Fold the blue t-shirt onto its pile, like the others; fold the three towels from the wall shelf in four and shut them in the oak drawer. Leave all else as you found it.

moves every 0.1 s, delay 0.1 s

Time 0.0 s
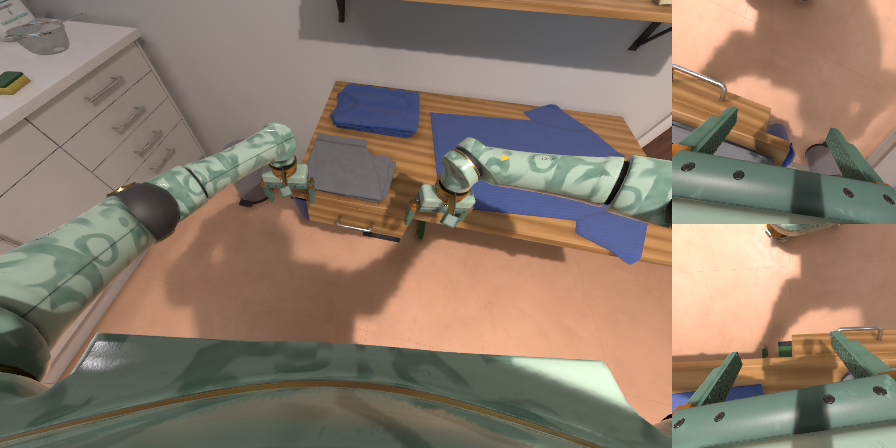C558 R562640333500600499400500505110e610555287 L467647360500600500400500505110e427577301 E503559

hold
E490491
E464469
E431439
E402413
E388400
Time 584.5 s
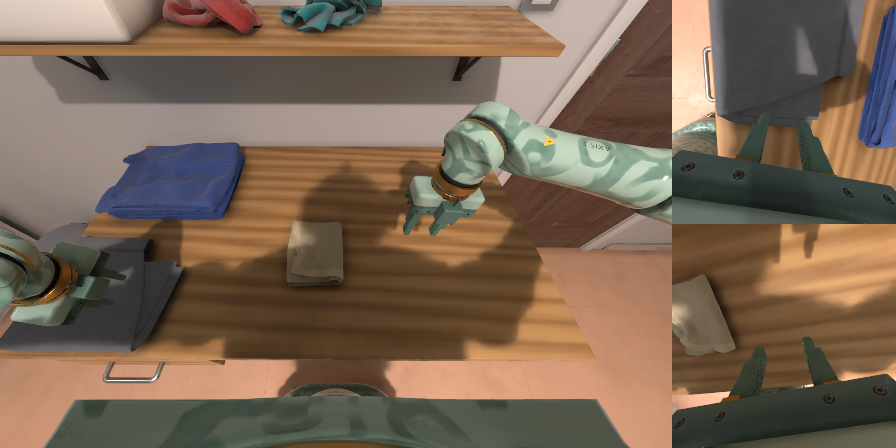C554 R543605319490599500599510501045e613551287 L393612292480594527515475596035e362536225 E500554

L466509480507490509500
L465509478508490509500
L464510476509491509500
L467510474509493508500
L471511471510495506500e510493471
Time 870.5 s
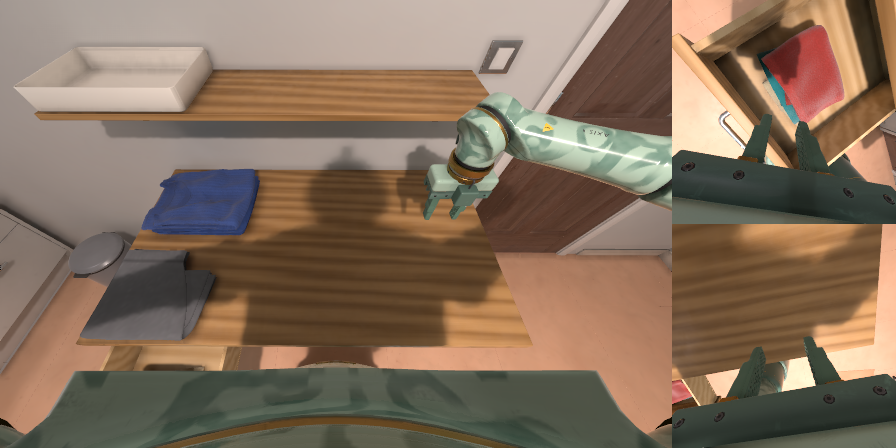C554 R558609331500600500600500502048e615548288 L372674218506594535567470568030e364555222 E500554

L506496483508487498500
L506497483508487498500
L506497482508486497500
L506496481507487495500
L506496481507488492500
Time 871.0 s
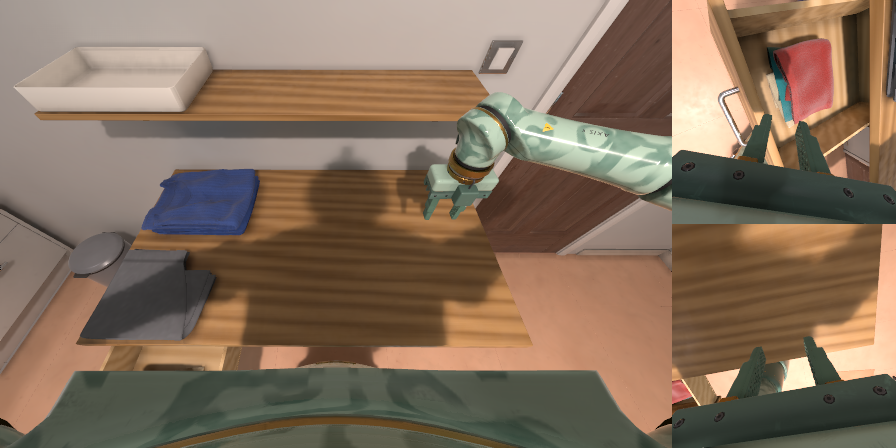C554 R558609331500600500600500502048e615548288 L375672208500587549546456577030e368560213 E500554

L506496481508488491500
L507496481508487491500
L506496480508487491500
L506496481508488491500e514514484
L506496481507488491500
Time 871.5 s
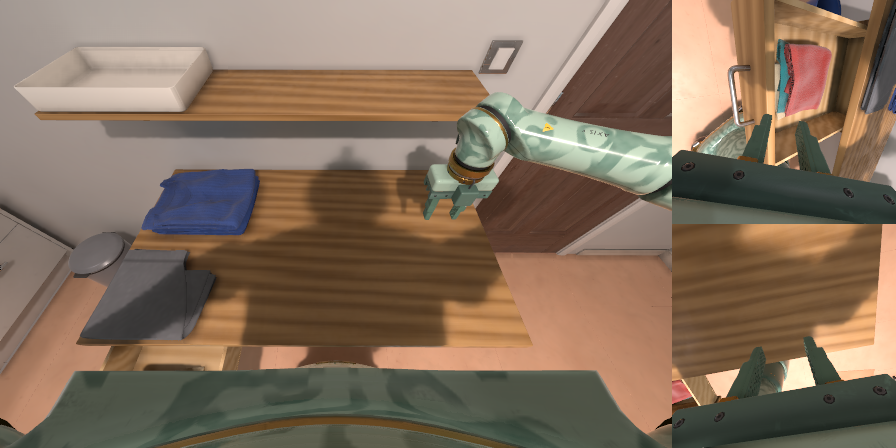C554 R558609331500600500600500502048e615548288 L379670198501579562519439577030e374566203 E500554

L505497482507488492500
L503498488504493495500
hold
L500500500500500500500
hold
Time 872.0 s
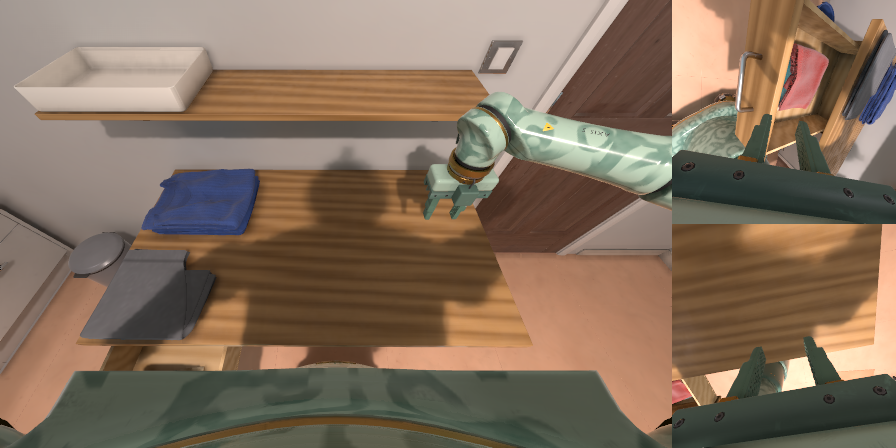C554 R558609331500600500600500502048e615548288 L381669191500573569499431573030e380571197 E500554

hold
R500504500 L500504500
R500511500e500510501 L500510500e502505494
R500518500e501519502 L500516500e502510491
R500523500e501525503 L500522500e504516492
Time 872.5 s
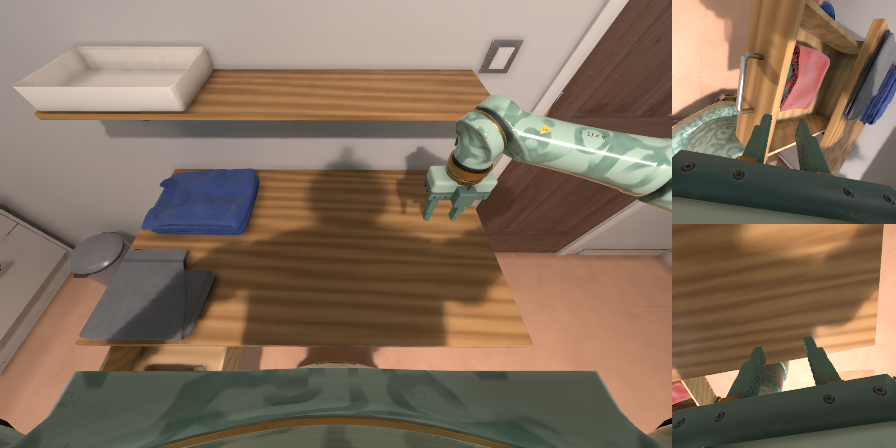C554 R558610331500600500600500502048e615549288 L381670190499573569500431573030e381571195 E500554

R500526501e501526503 L500526500e507520492
R500527500499500500500e501526503 L500527499e508522493
R500525499e501525503 L500524499e507521495
R500522500e502523502 L500521500e504519497
R500521500e502523502 L500521500e504519498
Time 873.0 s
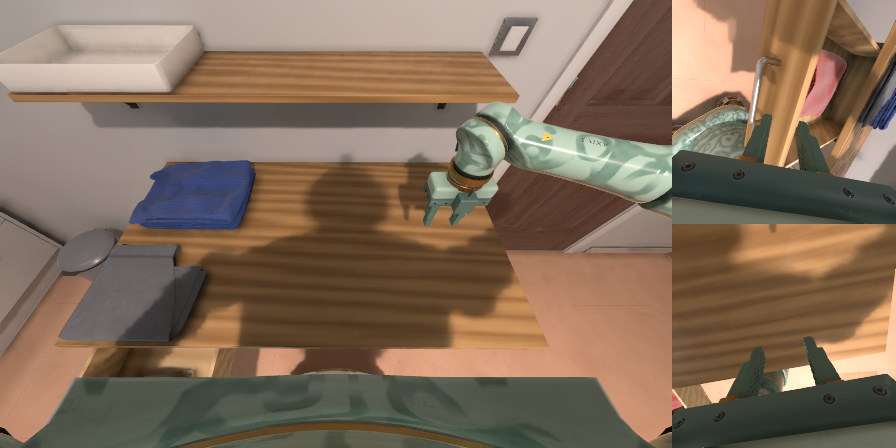C554 R558611328500600499600500502048e616550286 L381670187500573569500431573030e384569188 E500554

R500521500e502523503 L500521500e505520498
R500521500e502523503 L500522500e506520497
R500521500e502523503 L500522500e507520496
R501519500e503523503 L501520500e507518496
R501515500e503520503 L500515500e505514496
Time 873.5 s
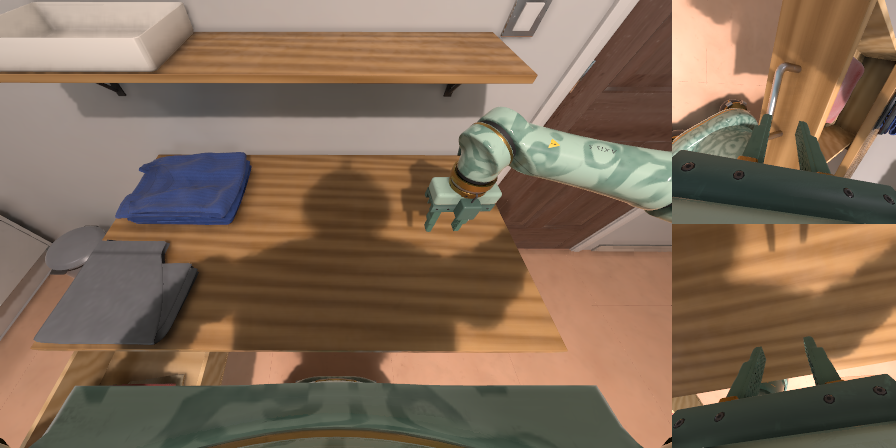C554 R558610324500600499600500502048e617550284 L381670183499573569499431573030e387568182 E500554

R500508499501500500500e502513502 L500509500e505507495
Le504502495
hold
hold
L500501500
